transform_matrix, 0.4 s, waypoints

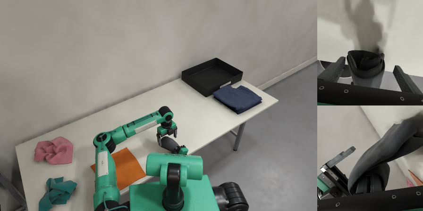R 543 -81 956, 90 43 -1, -19 38 -91, 4. L 572 -66 972, -8 -4 -100, 44 -90 0, 106. Base. Camera -327 80 2039, 75 -8 -65, -14 -99 -3
right matrix: 0.382 -0.190 0.905 0.543 -0.821 0.380 0.426 -0.081 -0.424 -0.905 -0.011 0.956; gripper: 0.004
left matrix: 0.896 0.437 -0.077 0.572 0.436 -0.899 -0.036 -0.066 -0.085 -0.001 -0.996 0.972; gripper: 0.106
base: 0.000 0.000 0.000

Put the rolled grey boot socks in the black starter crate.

right matrix: 0.381 -0.190 0.905 0.543 -0.820 0.382 0.426 -0.081 -0.426 -0.905 -0.011 0.956; gripper: 0.000
left matrix: 0.896 0.437 -0.076 0.571 0.435 -0.899 -0.037 -0.066 -0.084 0.000 -0.996 0.941
